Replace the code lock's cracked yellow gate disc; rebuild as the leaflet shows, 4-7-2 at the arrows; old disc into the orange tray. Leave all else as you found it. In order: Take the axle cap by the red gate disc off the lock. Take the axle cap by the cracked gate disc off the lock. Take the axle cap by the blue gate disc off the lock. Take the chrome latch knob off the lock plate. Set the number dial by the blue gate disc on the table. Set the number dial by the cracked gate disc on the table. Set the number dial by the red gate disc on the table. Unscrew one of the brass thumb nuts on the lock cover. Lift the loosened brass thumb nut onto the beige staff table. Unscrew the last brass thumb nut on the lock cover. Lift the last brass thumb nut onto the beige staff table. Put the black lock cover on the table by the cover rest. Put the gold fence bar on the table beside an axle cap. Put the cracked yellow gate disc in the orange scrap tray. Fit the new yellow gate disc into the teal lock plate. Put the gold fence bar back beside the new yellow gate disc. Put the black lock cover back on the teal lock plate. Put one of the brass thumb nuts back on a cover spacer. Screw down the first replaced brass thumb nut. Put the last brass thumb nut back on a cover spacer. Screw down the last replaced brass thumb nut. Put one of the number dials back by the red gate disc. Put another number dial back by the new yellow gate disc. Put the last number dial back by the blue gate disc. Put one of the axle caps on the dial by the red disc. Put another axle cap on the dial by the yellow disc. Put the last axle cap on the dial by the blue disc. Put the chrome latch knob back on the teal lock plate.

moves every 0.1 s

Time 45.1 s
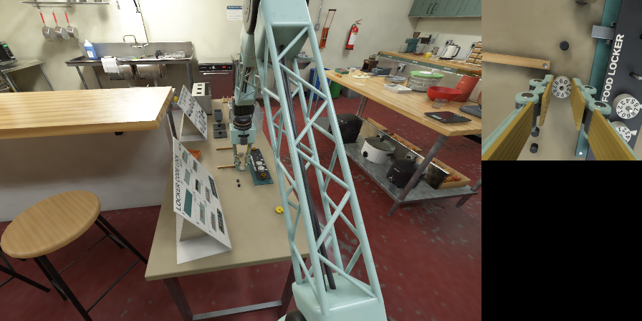C536 R501665460500600500599500513029e516495381 E469536

hold
hold
R500501500500500500515
hold
hold
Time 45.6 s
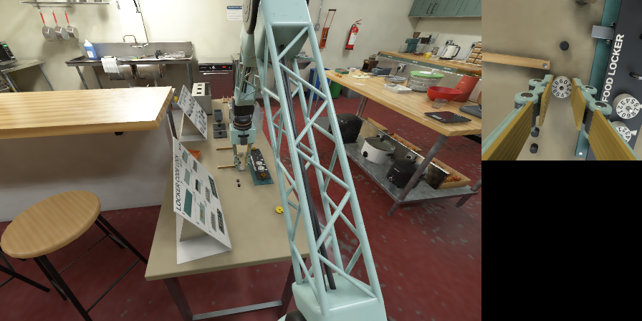C536 R501665460500600500599500514035e516494381 E469536

hold
hold
hold
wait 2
R500491500
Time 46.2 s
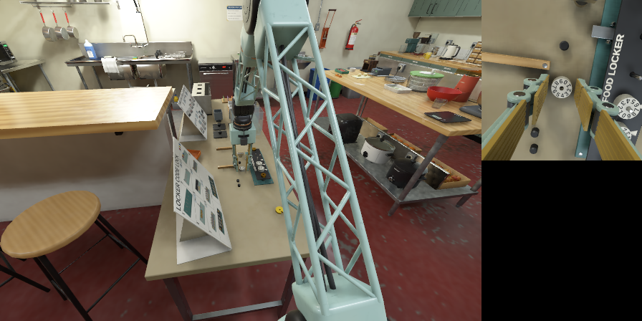C536 R501665460500600500599500514044e516495381 E469536

R501482500500499500500
R506472500500498500500
R513469501500498500500
R527473502500498500500
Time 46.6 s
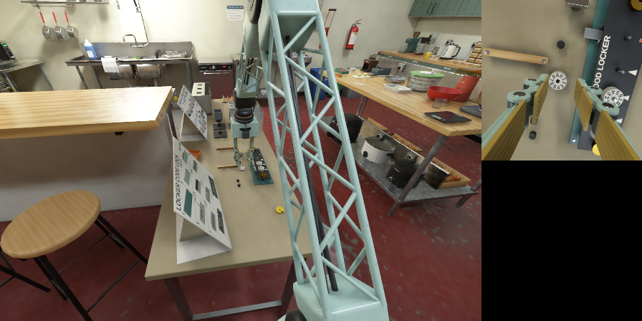C536 R504654460500600501599500516044e518489375 E469536

R538484503499497500500
R540495503499497500500
R536501503500498500500
R526506502500498499500
